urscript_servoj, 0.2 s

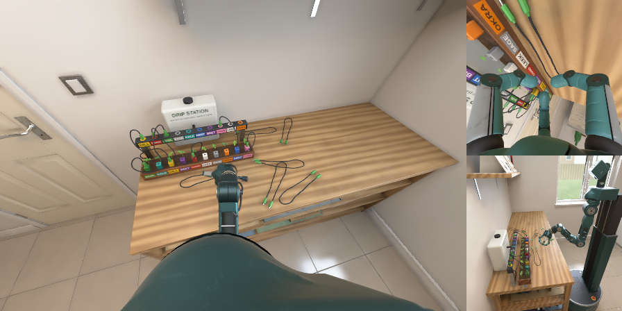R joints 13 0 133 0 -72 -134, 495 -27 98, 55 35 -76, -67 73 -15, 25, tips 0 -21 136, 18 10 136, -18 10 136. Torso joints 638. Base. Camera 104 -19 709, 62 -15 -77, -24 -97 0
servoj([0.2311, -0.0085, 2.3252, 0.0016, -1.2543, -2.3312])
rq_move(213)
set_thumb([0.000, -0.021, 0.136])
set_index([0.018, 0.010, 0.136])
set_middle([-0.018, 0.010, 0.136])
set_torso([0.638])
set_base([0.000, 0.000, 0.0000])

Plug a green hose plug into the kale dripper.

servoj([0.1776, 0.0798, 2.2661, -0.1209, -1.3688, -2.5666])
set_base([0.000, 0.000, 0.0001])
